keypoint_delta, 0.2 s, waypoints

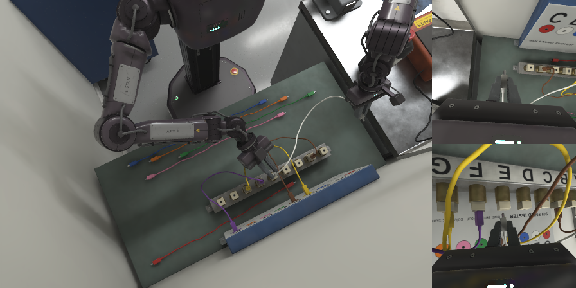R 185 1021 127, 64 42 -64, 71 0 70, 12. L 444 913 301, 17 93 -33, -89 1 -45, 12. Base. Camera 1143, 0 98 22, 100 0 0

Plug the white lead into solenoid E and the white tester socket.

R504499501508501508491501491 L500500500510500505489500495 B500500500
